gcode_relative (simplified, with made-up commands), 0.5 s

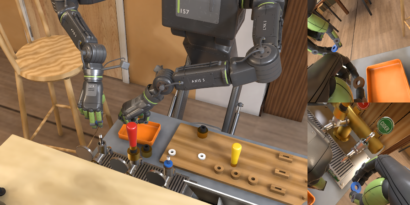R 528 -179 122, -1 0 -100, 94 34 -1, 17, tips 16 30 124, 24 63 126, 6 63 126, -10 42 58, -22 41 52. L 458 -84 80, -1 0 -100, -43 90 1, 10, tips 17 -29 106, 18 -64 108, 6 -45 65, -10 -42 57, -22 -41 52. Base. Camera 1284 384 985, -69 -33 -65, -42 91 -2

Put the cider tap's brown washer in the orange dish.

T1 G91 G1 X0.0 Y0.0 Z0.0 A0.0 B0.0 C0.0 S2.7
T2 G91 G1 X-18.9 Y-4.2 Z-28.4 A-0.1 B-0.1 C-2.8 S0.0
